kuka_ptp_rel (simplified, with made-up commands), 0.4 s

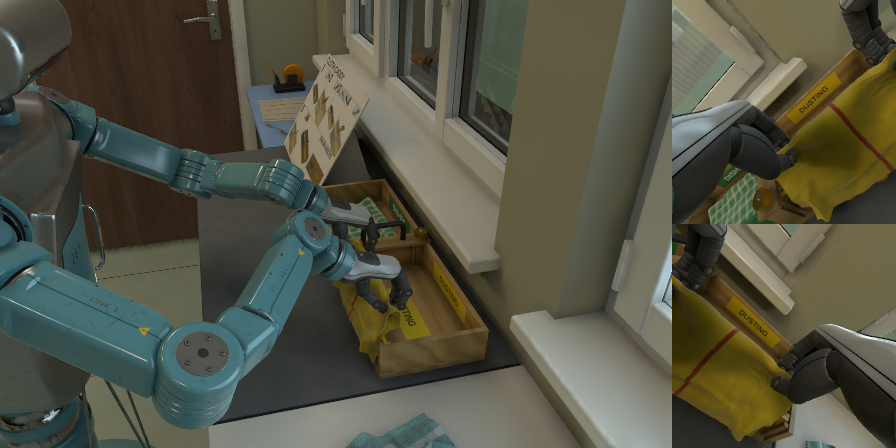R joints 77 33 -73 98 25 -72 66, 646 -142 106, 21 0 -98, 98 -1 21, 0, tips 16 42 122, 20 56 124, 5 56 123. L joints 67 9 -58 86 10 -81 56, 648 25 105, 21 0 -98, -98 1 -21, 0, tips 16 -42 122, 21 -57 124, 4 -55 124. Torso joints 212. Base. Camera 393 -878 735, 19 84 -51, 97 -24 -2

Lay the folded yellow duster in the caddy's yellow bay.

R: PTP_REL {A1 -2.70, A2 -4.22, A3 -2.02, A4 -11.89, A5 -11.53, A6 11.72, A7 4.00}
R: GRIP(0.3)
L: PTP_REL {A1 -1.08, A2 -2.55, A3 -1.91, A4 -12.52, A5 -9.25, A6 14.92, A7 4.28}
L: GRIP(0.2)
